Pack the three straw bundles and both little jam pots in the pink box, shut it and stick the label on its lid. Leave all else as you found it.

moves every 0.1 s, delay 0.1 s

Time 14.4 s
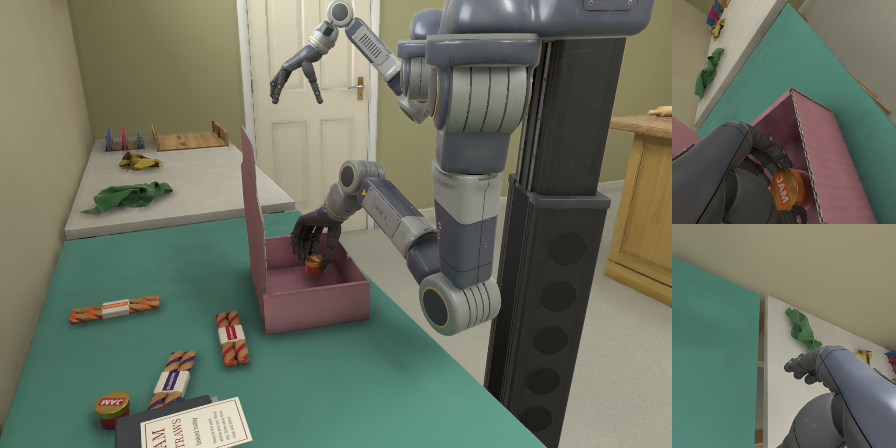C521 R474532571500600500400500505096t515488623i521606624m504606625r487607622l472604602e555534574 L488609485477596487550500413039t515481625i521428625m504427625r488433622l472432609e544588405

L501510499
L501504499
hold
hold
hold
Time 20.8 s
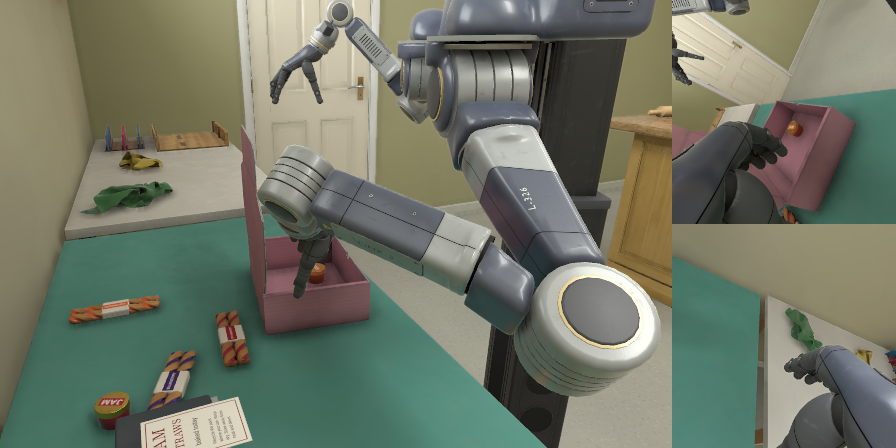C521 R474532571500600500400500505096t515488623i521606624m504606625r487607622l472604602e555534574 L488578410479594526474520405076t515499625i521408626m504408626r488407621l472406607e551556336

L478490450500488500500e509489495
L472496455499485500500e502493496
L465503463499484500500e493496496
L459509473498484500500e484498496
L455515483497485500500e476500497
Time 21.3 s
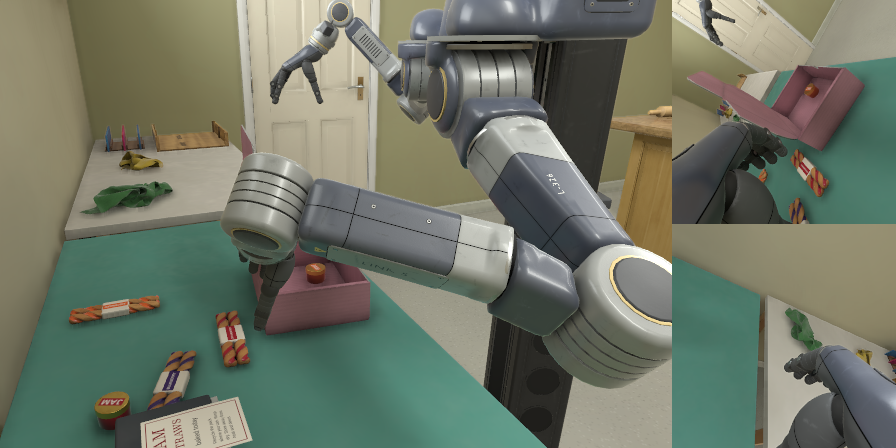C521 R474532570500600500400500505096t515488623i521606624m504606625r487607622l472604602e555534574 L474575385474594521497521402076t515499625i521408626m504408626r488407621l472406607e554551334

L452518492495487500500e469500497
L450519499494488500500e463498498
L450518503494488499500e460496499
L450516504493489499500e457493501
L450517506492489499500e455493504
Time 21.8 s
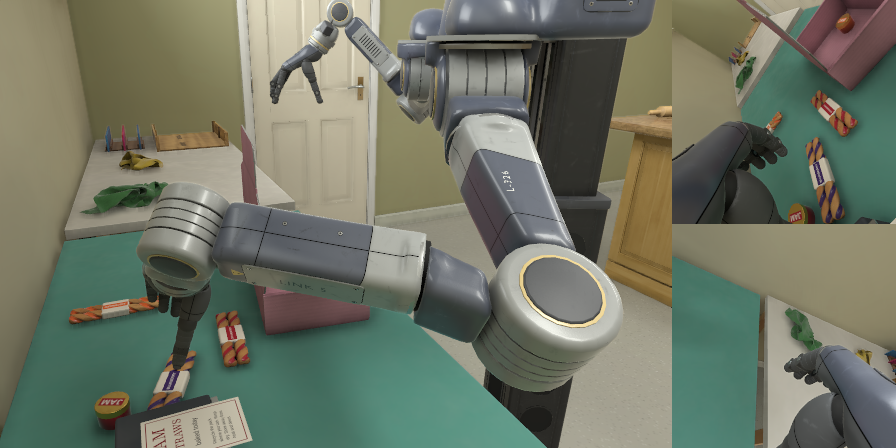C521 R474532570500600500400500505096t515488623i521606624m504606625r487607622l472604602e555534574 L447585380473596507522513403076t515499625i521408626m504408626r488407621l472406607e536550332

L452521507492490499500e455494508
L462526506494492499500e464499511
L476529505496495500500e478505511
L489523503
L498510501
